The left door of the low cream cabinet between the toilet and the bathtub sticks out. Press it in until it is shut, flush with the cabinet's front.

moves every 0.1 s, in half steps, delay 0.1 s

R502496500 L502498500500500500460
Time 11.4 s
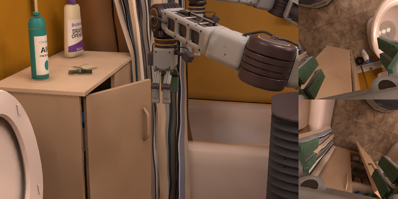C516 R543590707501600500478500403112e632548749 L512600594501600500477500403112e564555509

L500504510501500506460
L499516527505502515460
L497528546507504525460
L496534558509504533460
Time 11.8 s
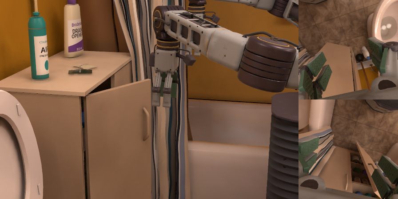C516 R543590707501600500478500403112e632548749 L512602598494600502476501403076e564556509

L494538569510504537460
L490542571510504537460e489510517
L488540572510504537468e486510523
L488536570512504538500e485512528
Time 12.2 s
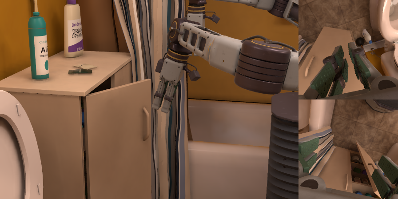C516 R543590707501600500478500403112e632548749 L510611612470595509474501404008e562558511

L486534570512504538500e483516534
L482534571512504538500e482518539
L478532572512504538500e479522547
L476528572510504539500e480524549
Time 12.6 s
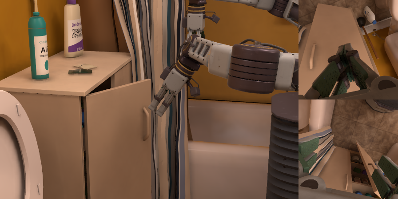C516 R543590707501600500477500403112e632548749 L507619627446583517471501404000e559561518

L472522569510506539500e480526553
R502498498 L466516564512506536500e484528548
L467508550510504529500e488522539
L474500534506502521500
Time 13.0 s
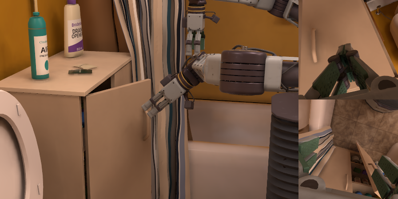C516 R543590707501600500477500403112e632548749 L500624641428565525468500405000e555565528

L485498515505500513500
L493496504
hold
hold
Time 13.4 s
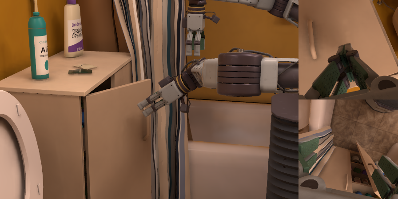C516 R543591707501600500477500403112e632548749 L497624645424559527467500405000e554568532

hold
L502498500
hold
L502496498
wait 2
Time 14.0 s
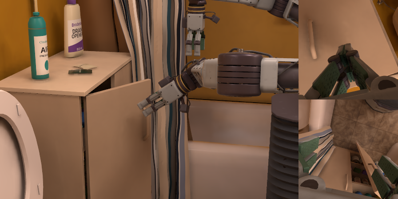C516 R543591707501600500477500403112e632548749 L497624645424559527467500405000e554568532

hold
L492496510
L482496522500498500500
L474498532500496500500
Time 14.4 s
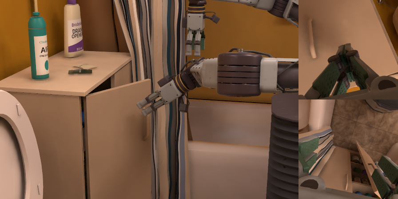C516 R543590707501600500477500403112e632548749 L496624646424559527467500405000e554568533

L470498535500496500500
L469496537500496500500e495502552
L469494539500496502500
L469494539500496502500
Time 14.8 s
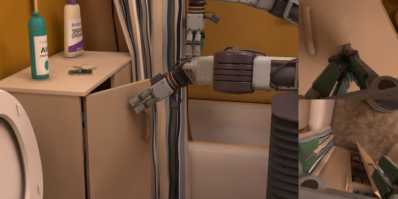C516 R543591707501600500478500403112e632548749 L489624654423559524471500404000e553569542

L467496536
L464496532500496500500
L462496532
L461496531500496500500e504508556
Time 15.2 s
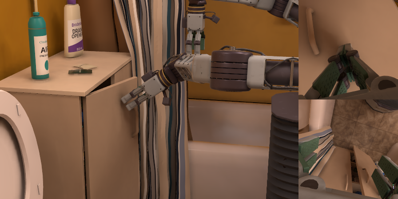C516 R543591707501600500477500403112e632548749 L482624662422559521473500404000e553570553

L459496527e505506554
L462496522502496502500
L467498517
L474496512500498502500
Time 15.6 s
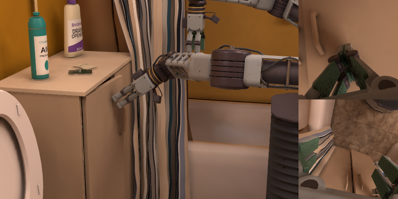C516 R543591707501600500477500403112e632548749 L473625668422559519476500403000e554572563

L479494506
L487496505
L490496500
hold
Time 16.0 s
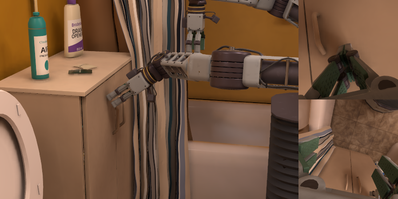C516 R543590707501600500477500403112e632548749 L469624670421559519477500403000e555573568

hold
hold
L513494495500500500540
L533490491500500500540
L560484485500500500540e495484466
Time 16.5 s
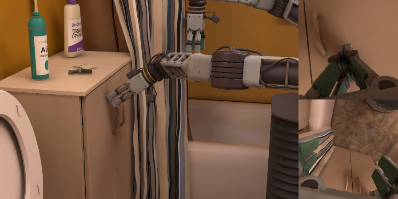C516 R543591707501600500477500403112e632548749 L470624670421559519477500403000e555573567

L579480479500500500540e494474462
L590478479500500500540
L590484479500500500540
L570484481500498500540
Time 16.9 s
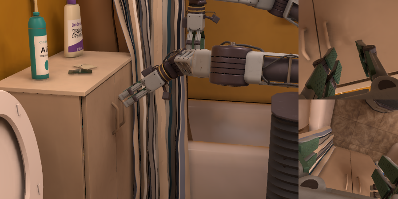C516 R543591707501600500477500403112e632548749 L485621666421559519476500403049e553568559

L546488486500498498540
L521494494500500498527
L507496496
hold
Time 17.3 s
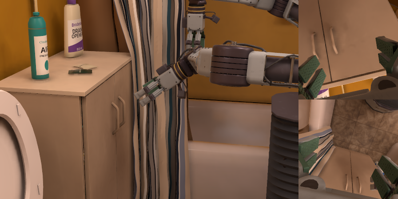C516 R543590707501600500478500403112e632548749 L495619664421559519476500403112e553567554

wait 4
L502496498
Le501494504
hold
hold
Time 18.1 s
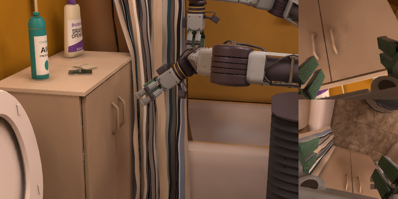C516 R543591707501600500478500403112e632548749 L495619664422559519476500403112e553567554

hold
hold
hold
hold
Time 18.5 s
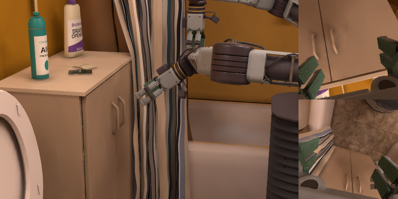C516 R543590707501600500477500403112e632548749 L495619664422559519476500403112e553566555

hold
hold
hold
hold
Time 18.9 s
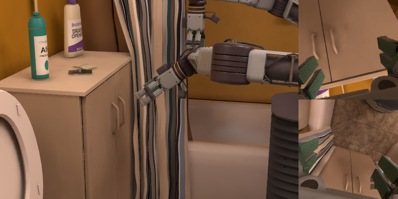C516 R543590707501600500477500403112e632548749 L495619664422559519476500403112e553566555

done
